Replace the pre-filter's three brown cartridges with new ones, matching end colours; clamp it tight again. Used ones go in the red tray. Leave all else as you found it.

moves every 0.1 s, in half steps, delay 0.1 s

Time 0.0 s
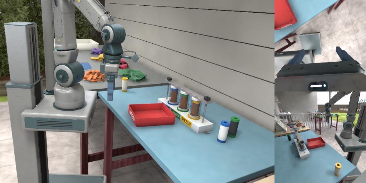C520 R479587467500600499504499400110e419489518

hold
B500500497
B500500490
B500500478
B500500466
B500500455
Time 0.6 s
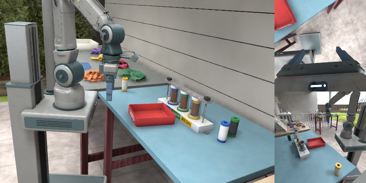C520 R478587465500600499501499400110e419489518

R498500499 B500500447
B500500438
B500500431
B500500424
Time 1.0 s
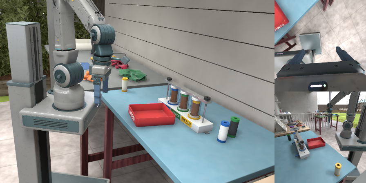C520 R469587456500600499487499401110e418489516

B500500419
B500500415
R498500499 B500500413
B500500413
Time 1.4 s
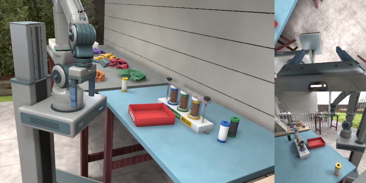C520 R451587442500600499463499407110e417489514

B500500413
B500500415
B500500419
B500500425
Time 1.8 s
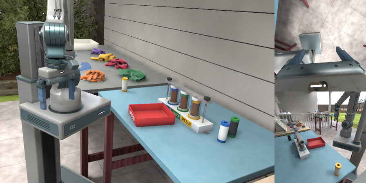C520 R434587435500600499444499417110e415489512

B500500431
B500500439
B500500448
R503500500 B500500458
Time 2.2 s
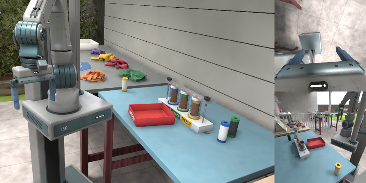C520 R415587431500600499428499431110e413489511

B500500468
B500500479
B500500490
B506500497
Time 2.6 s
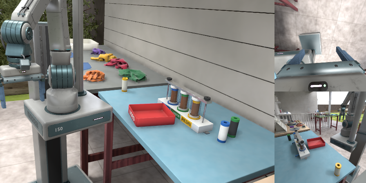C520 R408587431500600499422499437110e413489510

B517500500
B532500501
B546500501
B557500501
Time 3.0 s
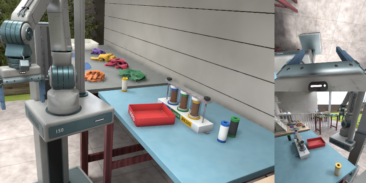C520 R411587427500600499422499437110e416489506

B563500500
B565500500
B564500500
B559500500
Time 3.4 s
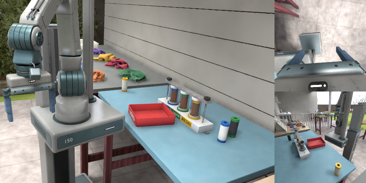C520 R427587408500600499422499437110e432489487

B550500500
B537500500
B523500500
hold
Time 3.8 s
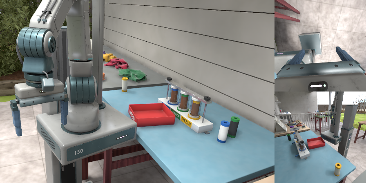C520 R440587391499600499422499437110e445489470

B501500503
B498500507
B499500512
R503500500 B500500516
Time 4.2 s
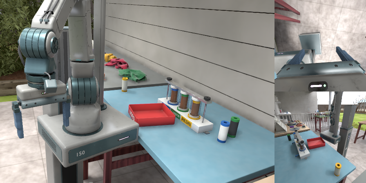C520 R441587390500600499423499437110e446489469

B501500517
B501500516
B500500512
B500500508
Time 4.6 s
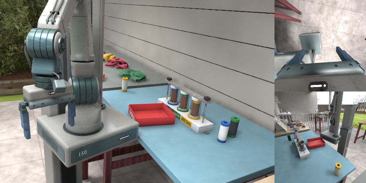C520 R446587390500600499425499433110e447489469

hold
hold
hold
hold
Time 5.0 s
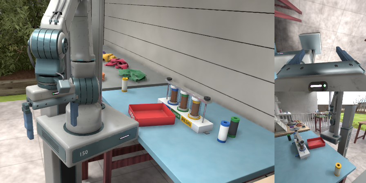C520 R447587390500600499426499432110e447489469

B500500500
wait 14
R500496500
R500484500e500484500
R500466500e500466500
R500452500e499454502
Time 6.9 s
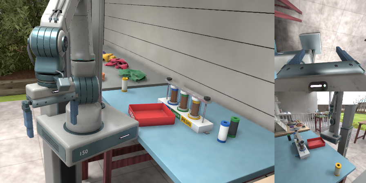C520 R447584390500600499426499432110e447488469

R500444500e498454506
R500446500e499456504
R500454500e500456500
R500458500e501456498
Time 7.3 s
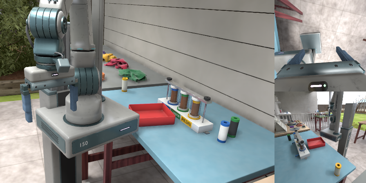C520 R447574390500600499426499432110e447479470

R500460500e501456496
R500470500e503456492
Re503472492
hold
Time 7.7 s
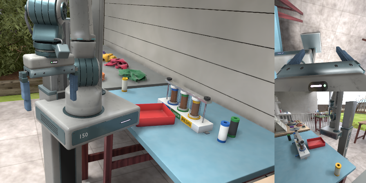C520 R447567390500600499426499432110e447470470

R500500500
hold
hold
hold
B500500503
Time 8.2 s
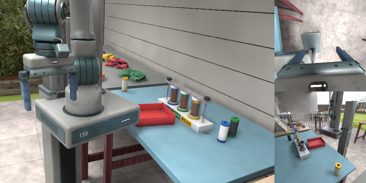C520 R447567390500600499426499432110e447469469

B500500511
B500500524
B500500537
B500500549
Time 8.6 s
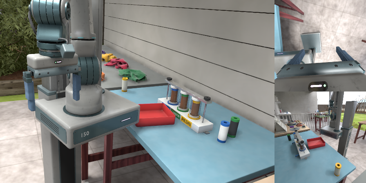C520 R451567390500600499429499430110e447469469

R502500501 B500500558
B500500567
B500500573
B500500579
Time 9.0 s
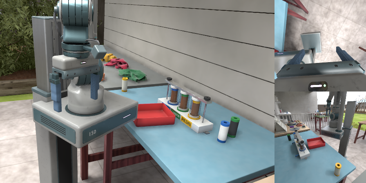C520 R465567393500600499442499419110e449469470

B500500583
B500500586
B500500586
B500500585
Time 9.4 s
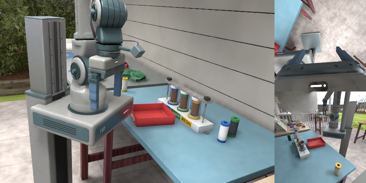C520 R487567402500600499465499406110e451469473

B500500581
B500500576
B500500569
B500500560
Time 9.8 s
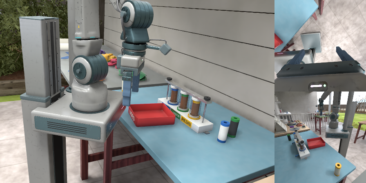C520 R502567413500600499486499401110e452469475

B500500551
B500500539
B500500528
B500500515
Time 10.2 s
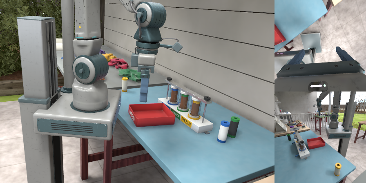C520 R509567421500600499498499400110e452469476

R500500497
hold
hold
hold
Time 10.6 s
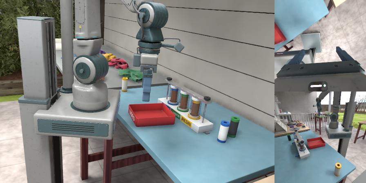C520 R510567422500600499499499400110e452468476

R507492508500506500500 B500500500
R515484517500514500500
R528484532500526500500
R541488545500534500500
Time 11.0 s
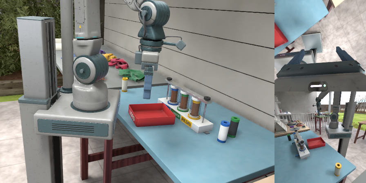C520 R512565424500600499492499400110e452469476

R550492553500540500500
R552496557500540500460
R549500557502540501460
R550502555502540501460
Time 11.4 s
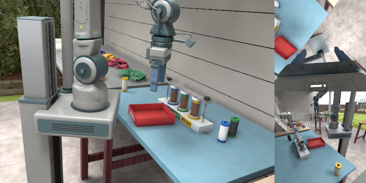C520 R522563435500600499466499406083e453468477

R550502555500540500476
R552504557500540500500
R550504555500540500500
R550506555500540500500
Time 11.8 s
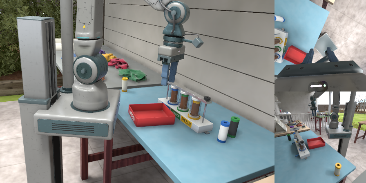C520 R532564446500600499441499419047e457468477

R550506555500540500500
R549506557500540500500
R550506555500540500500
R550506555500540500500
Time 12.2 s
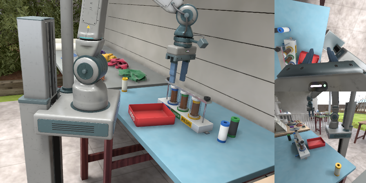C520 R542565457499600499421499439047e464469476

R550506555501540498500
R550506555501540498500
R550508555500540500500
R552508557500540500500
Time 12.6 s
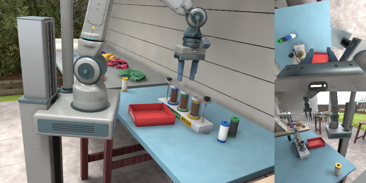C520 R552566469499600500407499463047e473470476

R550510555500540500500
R550510555500540500500
R550510555500540500500
R550510555498540499500
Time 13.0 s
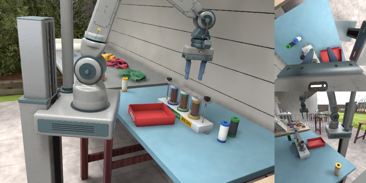C520 R563568480499600500400499490047e483472478

R550512555500540497500
R550512555501540498500
R552514554500540500500
R550516553500540500500
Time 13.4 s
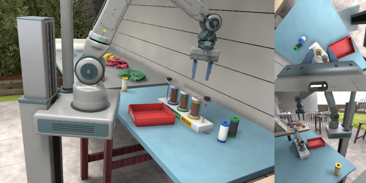C520 R574571493499600500402499522047e495477482

R549520554498540499500
R547522553500540500500
R547526553500540500500
R547530550501540498500
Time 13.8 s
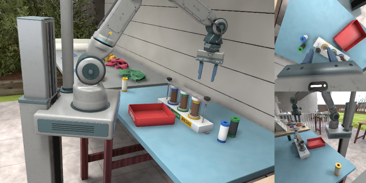C520 R584576504499600500412499548047e505482488

R541540545500540497500
R534546537498538499500
R520544523500528500500
R509536507500518500500
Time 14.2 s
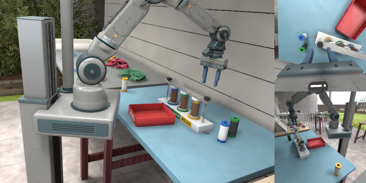C520 R591584511499600500427500569047e513489494

R500520500
hold
R500500500
hold
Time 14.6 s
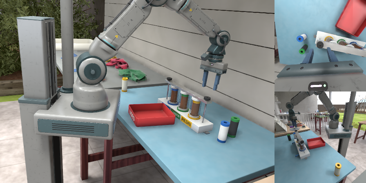C520 R591587511499600500430500571047e514490495

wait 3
R500508500
R498520499500502500500
R498538499500504500500
R500550497500506500500
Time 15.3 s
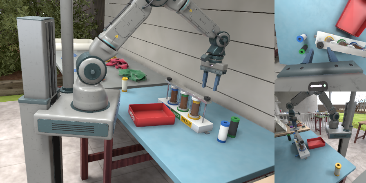C520 R591589511500600500430500571047e515490495

R500552497500506500500
R500544500500506500500
R500532500
R500524500
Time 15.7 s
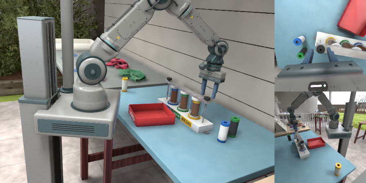C520 R591598511499600500433500574047e518493496

R498514499500502500500
hold
hold
R500500500501500498476
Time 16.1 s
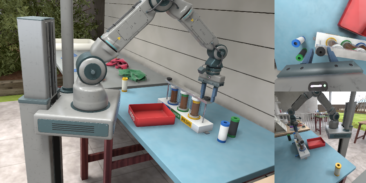C520 R591602511499600500434500575047e519494497

R500500500
hold
hold
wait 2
R501498498500454500500
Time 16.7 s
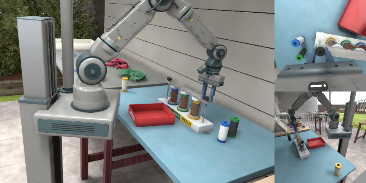C520 R591602511500600501434500575031e519494497

R501498498500408500500e509500469
R503498500500382500500
R503498500501380498500
R503498500503380500500
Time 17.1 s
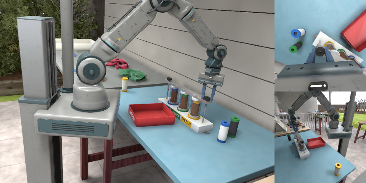C520 R591602511500600500406500534031e520494492

R503498500503382500500
R503498500501382498500e510506459
R503498500501380498500
R502498501503380500500
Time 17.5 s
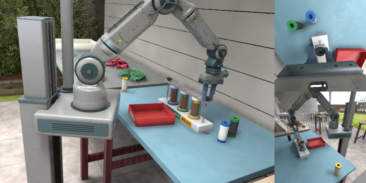C520 R591602511500600500411500454031e522495485

R500498500503382500500
R500498500503382500500
R500498500503380500500
R500498500503380500500
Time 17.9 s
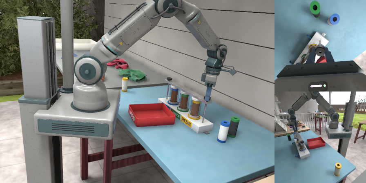C520 R591602511500600500474500403031e524497478

R500498500503382500500e511516457
R500498500503382500500
R500498500503382500500
R500498500503380500500
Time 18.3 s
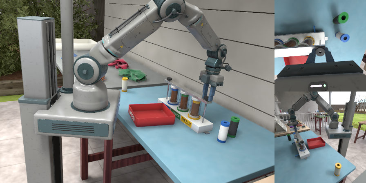C520 R591602511500600499562499422031e527500469

R500498500502380501500
R500498500502380501500e514524457
R500498500502382501500
R500496500502382501500
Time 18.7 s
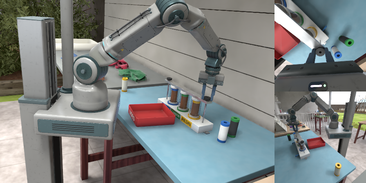C520 R591602512500600499599499483031e529503464

R501496498502382501500
R501496498502380501500
R501496498502380501500e514534463
R501496498502382501500
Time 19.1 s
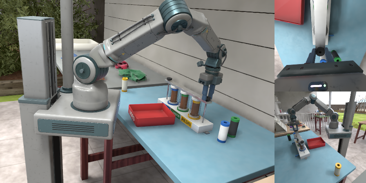C520 R591602511500600500579500561031e531508457

R501496498502382501500
R501496498503382500500
R501496498503388500507
R501496498501426498500e507524482
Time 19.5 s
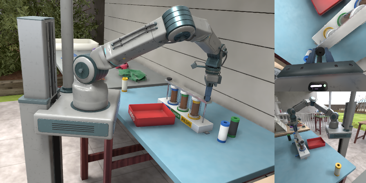C520 R591602511500600500509500600031e534515451

R503496500501470498511
hold
R499500502
hold
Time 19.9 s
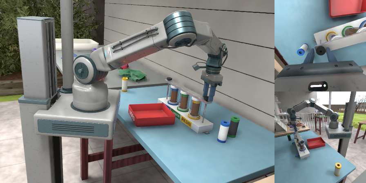C520 R592601511500600500476500597042e535518448

hold
hold
R500500500499546502500
R500500500499592502500
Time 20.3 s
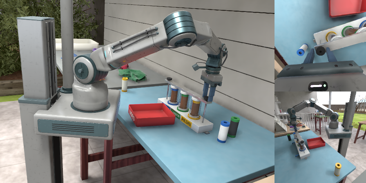C520 R591601511500600500478500598042e535518448

R499500502500618500500
R499500502500620500500e489468524
R498500499500620500500
R500500500497620500500
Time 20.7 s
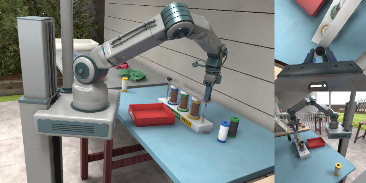C520 R591601511500600501555500583042e532512453

R500500500497620500500e488472531
R500500500499620502500
R500500497500620500500
R500500500498620499500
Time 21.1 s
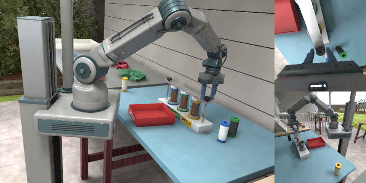C520 R591601511500600500599500515042e530506459

R499500502497620500500
R500500500499620502500e489482533
R500500500500620500500
R498500499500620500500
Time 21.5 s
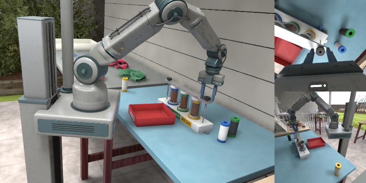C520 R591601511500600500577500437042e528501467

R499500502500620500500
R500500500499620502500
R500500500499620502500e491488534
R500498500497620500500
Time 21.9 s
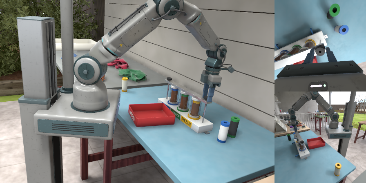C520 R591601511500600500505500400042e525498474

R500500500497620500500
R500500500498620499500
R500500500500620500500
R498500499500620500500e492494529
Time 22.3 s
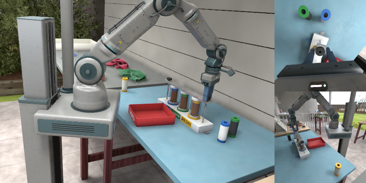C520 R591601511500600500429500430042e523495482

R500500500499620502500
R500500500499620502500
R500500500498620499500
R500500500498620499500
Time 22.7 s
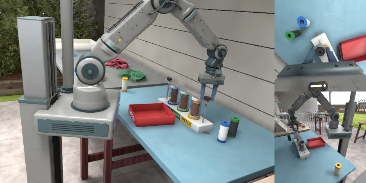C520 R591601511499600500400499506042e521494488

R500500500497620500500
R500500500499620502500e494500531
R500502500499620502500
R498500499500612500500e487504551
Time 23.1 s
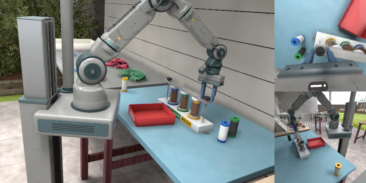C520 R591601511500600500438500578042e519494496

R500500500498574499500
R500498503498530499500
hold
R500500497500500500487
